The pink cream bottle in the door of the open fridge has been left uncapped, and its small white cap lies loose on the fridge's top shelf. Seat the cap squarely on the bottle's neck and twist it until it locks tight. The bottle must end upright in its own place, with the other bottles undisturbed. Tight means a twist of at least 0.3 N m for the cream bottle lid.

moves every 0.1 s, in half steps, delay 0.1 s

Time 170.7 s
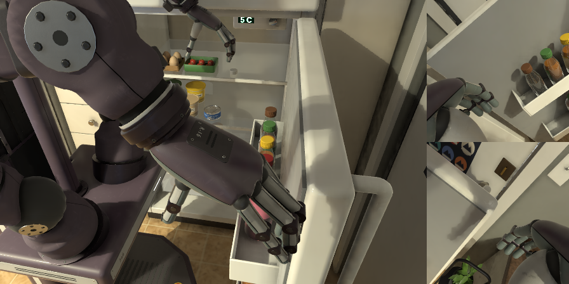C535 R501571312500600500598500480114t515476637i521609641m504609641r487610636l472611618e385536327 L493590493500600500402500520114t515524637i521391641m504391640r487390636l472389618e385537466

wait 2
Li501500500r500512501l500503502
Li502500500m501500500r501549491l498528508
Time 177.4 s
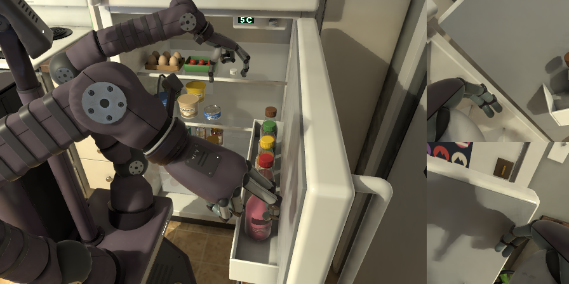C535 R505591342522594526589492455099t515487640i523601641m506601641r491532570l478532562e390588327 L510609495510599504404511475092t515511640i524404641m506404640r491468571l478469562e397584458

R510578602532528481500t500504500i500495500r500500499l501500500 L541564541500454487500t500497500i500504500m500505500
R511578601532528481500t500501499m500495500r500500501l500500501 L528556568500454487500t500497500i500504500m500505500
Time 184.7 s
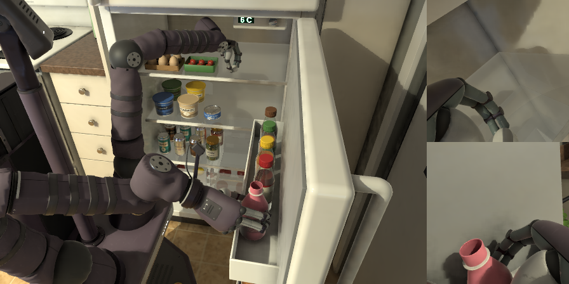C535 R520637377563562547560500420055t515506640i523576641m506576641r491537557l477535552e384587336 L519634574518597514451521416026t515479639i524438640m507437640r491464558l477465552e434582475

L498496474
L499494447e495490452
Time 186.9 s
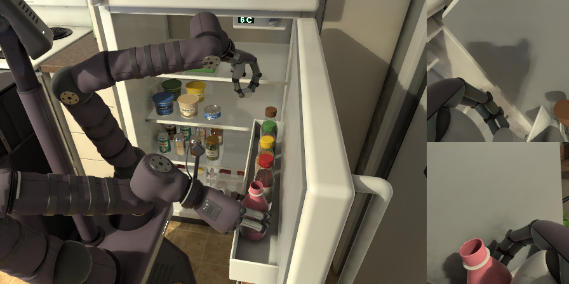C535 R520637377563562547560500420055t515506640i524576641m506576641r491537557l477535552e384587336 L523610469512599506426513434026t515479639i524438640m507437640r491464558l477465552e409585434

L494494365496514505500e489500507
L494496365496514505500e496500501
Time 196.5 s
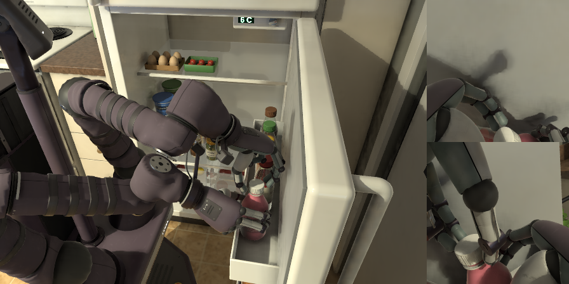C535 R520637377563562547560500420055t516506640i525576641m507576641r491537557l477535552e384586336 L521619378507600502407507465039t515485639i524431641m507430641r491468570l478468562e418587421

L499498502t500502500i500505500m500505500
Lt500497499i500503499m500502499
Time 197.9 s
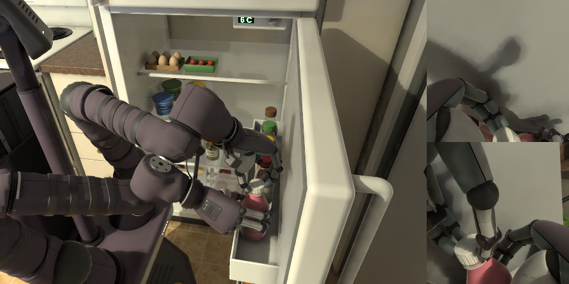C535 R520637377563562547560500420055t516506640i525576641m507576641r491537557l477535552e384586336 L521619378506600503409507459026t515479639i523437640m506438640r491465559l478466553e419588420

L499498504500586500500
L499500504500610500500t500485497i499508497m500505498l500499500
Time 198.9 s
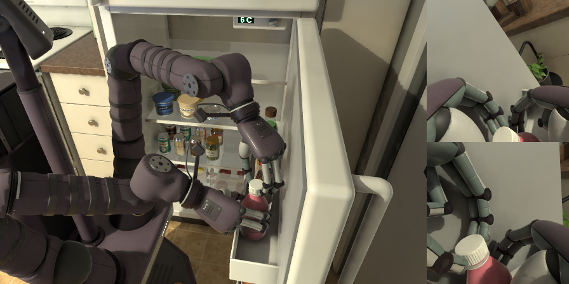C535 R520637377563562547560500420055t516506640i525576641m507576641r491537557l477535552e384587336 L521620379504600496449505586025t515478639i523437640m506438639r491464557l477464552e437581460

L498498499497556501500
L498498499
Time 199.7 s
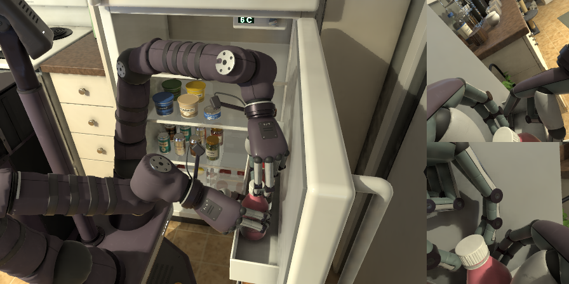C535 R520637377563562547560500420055t516506640i525576641m507576641r491537557l477535552e384586336 L521620378501600494485506599028t515480639i524436640m506437639r491464557l477464552e445582456

Lt500507500i500493500m500492500r500502506l501502505
Lm500495501r500504508l500502505
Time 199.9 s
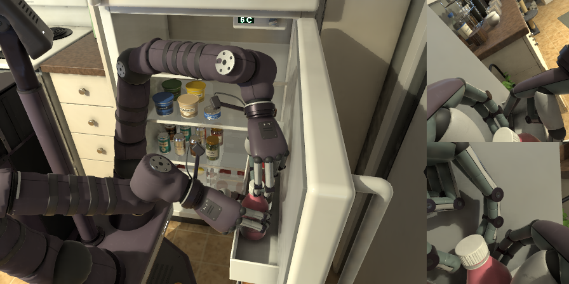C535 R520637377563562547560500420055t516506640i525576641m507576641r491537557l477535552e384586336 L521620378501600494485506599033t515482639i523434640m506434639r491464558l477464552e445582456

L499498502i500498500r500504508l500502505
L499498502500496500500r500502506l500502505
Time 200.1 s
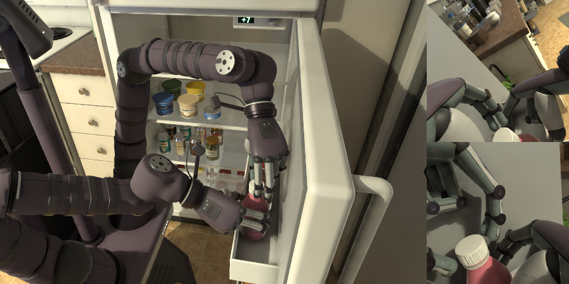C535 R520637377563562547560500420055t516506640i525576641m507576641r491537557l477535552e384586336 L521620378501600494485507599042t515487639i523429640m506429640r491466563l477466556e445582456

L497498501500480500500r500500504l501502505e476496503
L496500501500458500500
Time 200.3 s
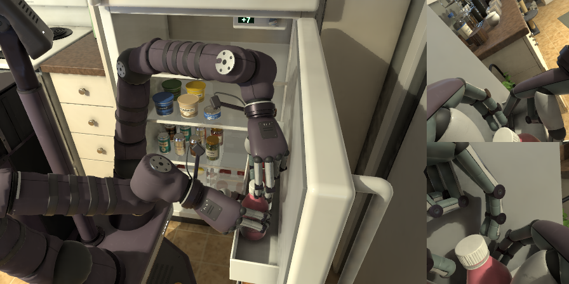C535 R520637377563562547560500420055t516506640i525576641m507576641r491537557l477535552e384586336 L521620378501600494485506599043t515487639i523429640m506429640r491468567l477467559e445582456

L494498500500432500500r500500501
L494498500500412500500r500500501e444494536
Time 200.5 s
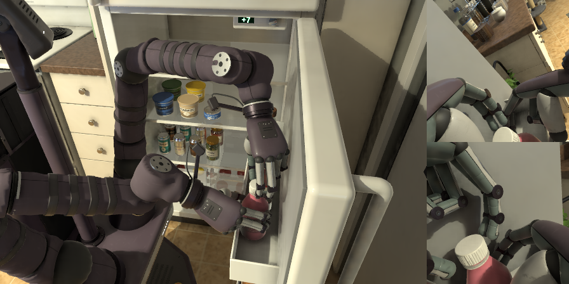C535 R520637377563562547560500420055t516506640i525576641m507576641r491537557l477535552e384586336 L521620378501600494475506597043t515488639i523429640m506429640r491468569l478468562e442581456

L494498498501400498500
L493500496501394498500
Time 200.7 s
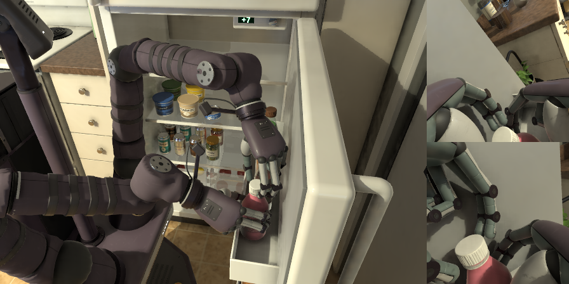C535 R520637377563562547560500420055t516506640i525576641m507576641r491537557l477535552e384586336 L521620379502600494452506588043t515488639i523429640m506429640r491468570l478468562e437580459

L496498494501390496500
L497498495501386496500
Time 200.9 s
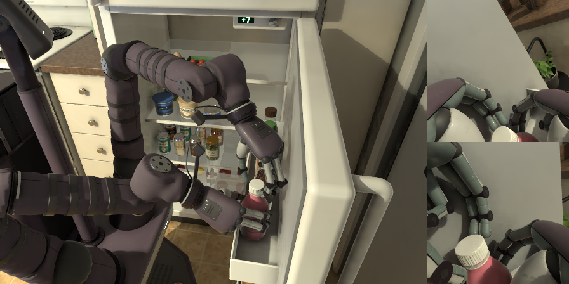C535 R520637377563562547560500420055t516506640i525576641m507576641r491537557l477535552e384587336 L520620378504600496428506569043t515488639i523429640m506429640r491468570l478468562e432580459

L499496496501384496500e418518355
L501496496501386496500
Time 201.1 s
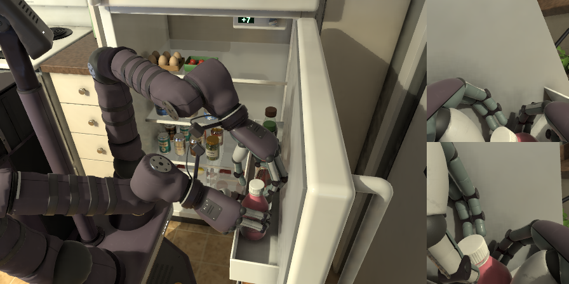C535 R520637377563562547560500420055t516506640i525576641m507576641r491537557l477535552e384586336 L520620378505600497409506542043t515488639i523429640m506429640r491468570l478468562e425580451

L503498499501400498500
L504500499503420499500t500496500i500503500m500503500e492536386
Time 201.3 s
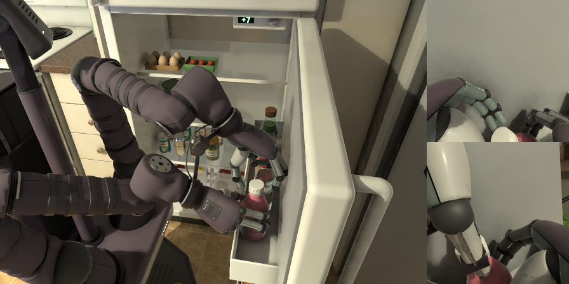C535 R520637377563562547560500420055t516506640i525576641m507576641r491537557l477535552e384586336 L520619378506600499401507509043t515488639i523429640m506429640r491468570l478468562e418582438

L504500499502450501500t500488500i500511500m500512500
L504500501502476501500i500511500m500512500
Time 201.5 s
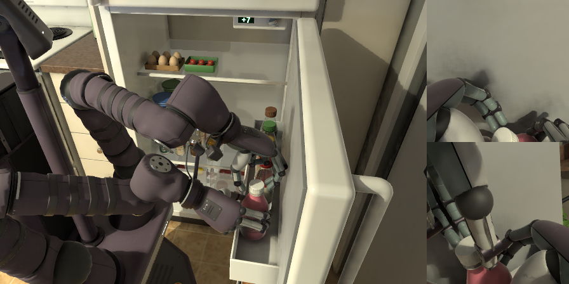C535 R520637377563562547560500420055t516506640i525576641m507576641r491537557l477535552e384586336 L521619378507600501402507482042t515487639i523430640m506430640r491468570l478468562e417585427

Lt500498500i500503500m500503500
L499500502500498500500t501492499i499500499m500502498r500500498l500500499
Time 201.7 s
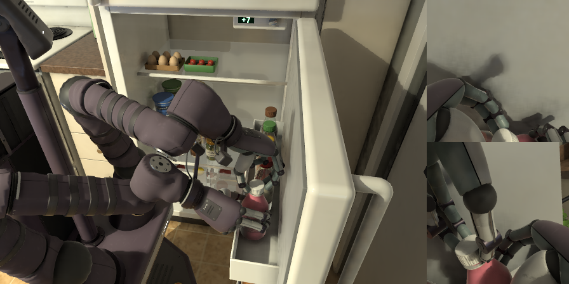C535 R520637377563562547560500420055t516506640i525576641m507576641r491537557l477535552e384586336 L521619377507600502404507472028t515480639i524438641m506437641r491468570l478468562e418587423

L499500502t502481495i499505497m500507495r500500496l500500497
Rt500529495i497483496 Lt503473493i498511496m500512494
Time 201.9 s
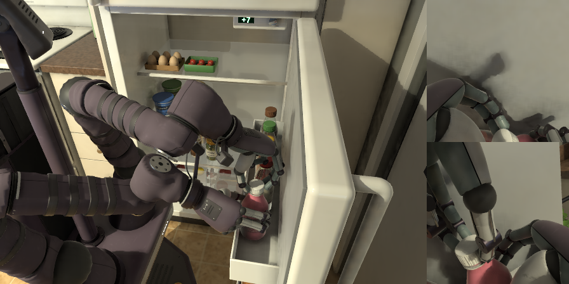C535 R520637377563562547560500420055t516506640i525576641m507576641r491537557l477535552e384586336 L521619378507600502404507472029t515481639i523437640m506436641r491468570l478468562e418587423

Lt502476493r500500496l500500497
Lt501479495i499511497m499513496r500499496l500499497
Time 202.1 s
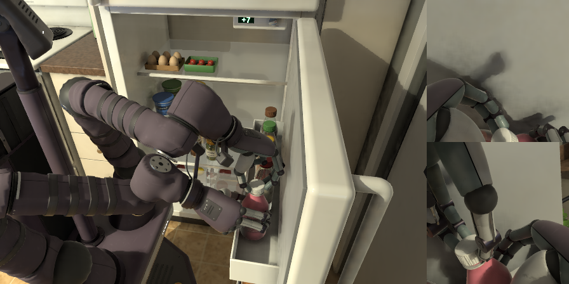C535 R520637377563562547560500420055t516506640i524576641m507576641r491537557l477535552e384586336 L521620377507600502404507471026t515478639i523438640m506436640r491468567l478468560e418587423

Lt501483496i499509497m499511496l500499497
Lr500499497l500499497
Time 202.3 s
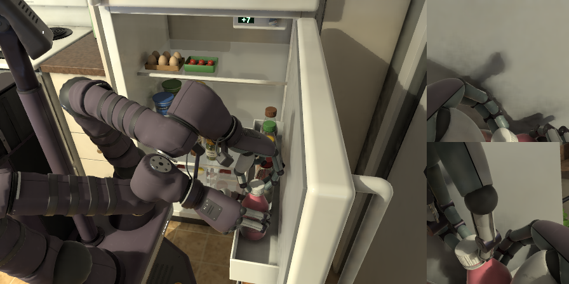C535 R520637377563562547560500420055t516506640i524576641m507576641r491537557l477535552e384586336 L521620377506600502404507472025t515478639i523438640m506437640r491467564l478468558e418587423

Lt501482496i499508498r500499497l500499497
hold
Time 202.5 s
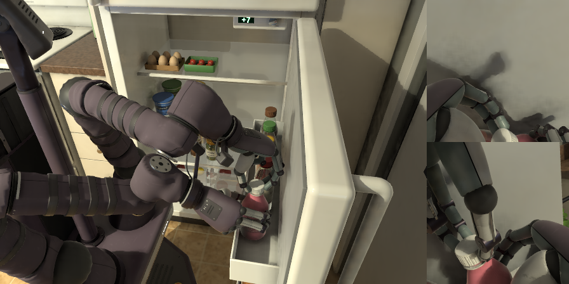C535 R520637377563562547560500420055t516506640i524576641m507576641r491537557l477535552e384586336 L521620378506600502404507472025t515478639i524439640m506437640r491467562l478467556e418587423

Lr500499497l499499498
L499498502500502500500
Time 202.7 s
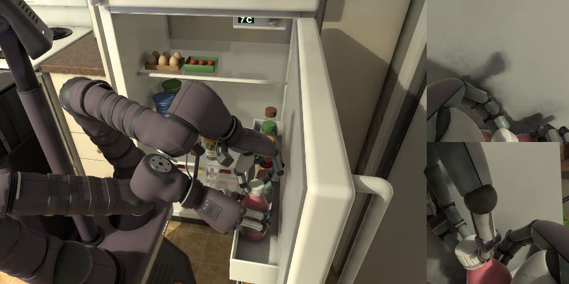C535 R520637377563562547560500420055t516506640i524576641m507576641r491537557l477535552e384586336 L521620378507600502404507472025t515479639i524439640m506437640r491466560l478467554e418587423

L499498502500514500500
L499498502500530500500m500510496r499498499l500498499
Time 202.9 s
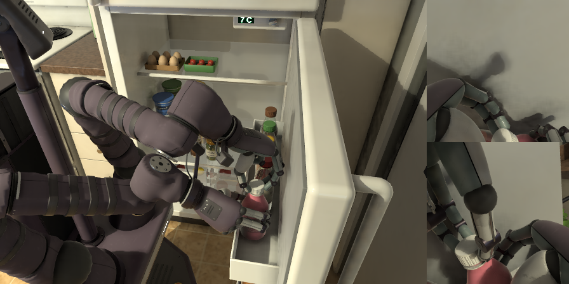C535 R520637377563562547560500420055t516506640i524576641m507576641r491537557l477535552e384586336 L521620378506600502404507472025t515479639i524439640m506437640r491465559l477466553e418587423

L499498504500554500500e505472582
L499500504500576500500
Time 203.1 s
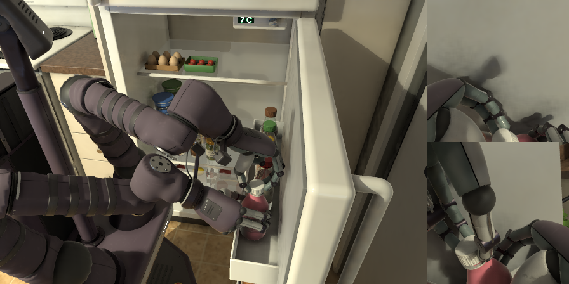C535 R520637377563562547560500420055t516506640i524576641m507576641r491537557l477535552e384586336 L521620377506600502403507478025t516479639i524439640m506437640r491465558l477465553e418586425

L496500505500592500500t500480495i498508497m500510496
L497500503498598499500t500477494i498510497m500512496
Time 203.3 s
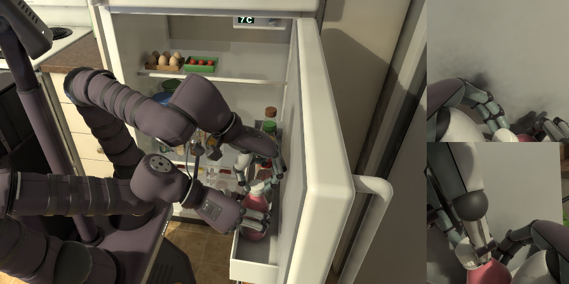C535 R520637377563562547560500420055t516506640i524576641m507576641r491537557l477535552e384586336 L521620378506600501400506498025t516479639i524439640m506437640r490463558l477464552e419583434

L497500503498594499500t500474493i498511496m500513495
L499498504498590499500t500473492i498512495m500514494
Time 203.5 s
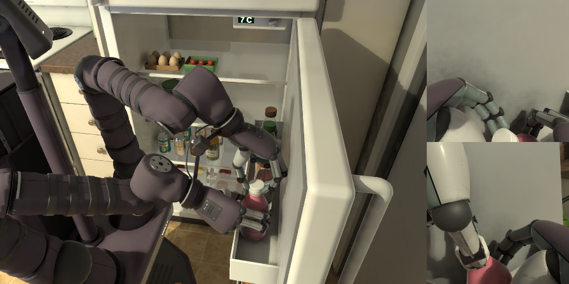C535 R520637377563562547560500420055t516506640i524576641m507576641r491537557l477535552e384586336 L521620378506600499404506527025t516478639i524439640m506437640r490463558l477464552e422580445

L499500504498582499500m500513494
L499498504498576499500t496473492
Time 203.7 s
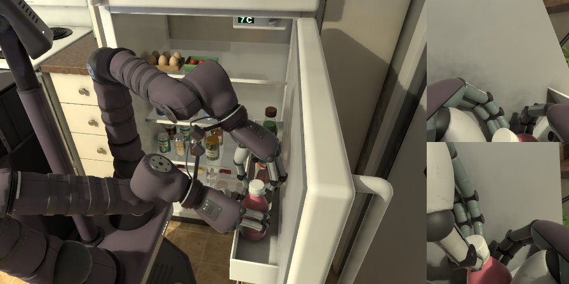C535 R520637377563562547559500420055t516506640i524576641m506576641r491537557l477535552e384586336 L521620378506600497414506551024t519478639i524439640m506438640r490463558l477464552e428580455

L497498501498568499500e534504513
L497498501498562499500t492474492e522502490
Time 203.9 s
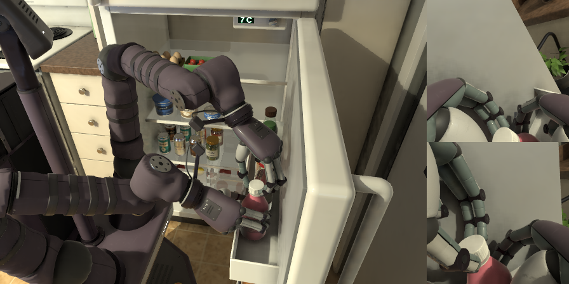C535 R520637377564562546559500419055t516506640i524576641m506576641r491537557l477535552e384586336 L521620378505600496428506569024t522477639i524438640m506439640r490463558l477464552e432580460

L496498501498556499500t490475492i498514495
L497498501497550501500e519502475
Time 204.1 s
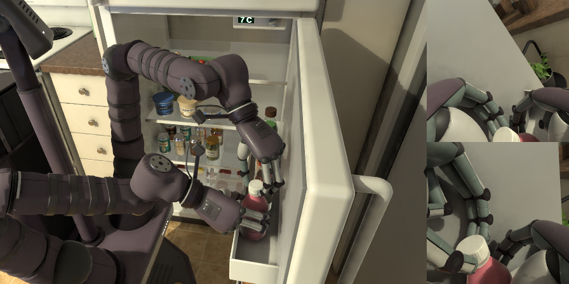C535 R520637377564562546559499419055t517506640i523576641m506575640r491537557l477535552e384587336 L521620378504600495442507581023t524477639i523438640m505439640r490463558l477464552e434580459

L497498501499544502500t487475492
Rt499530495i499484497m500486497 L497498501499538502500e515502467
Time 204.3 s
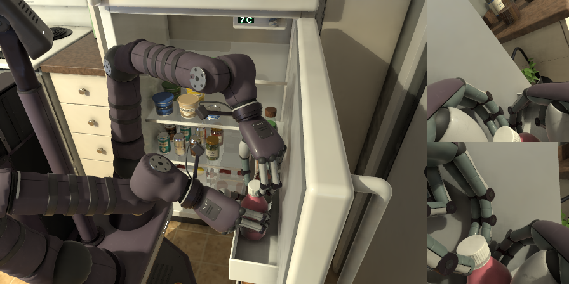C535 R520637377564562546559499419055t517506640i523575640m506575640r491537557l477535552e384587336 L521620378504600494455507589023t524477639i523437640m505439640r490463558l477464552e436580458

L496498501500528500500t485475492m501511495
hold
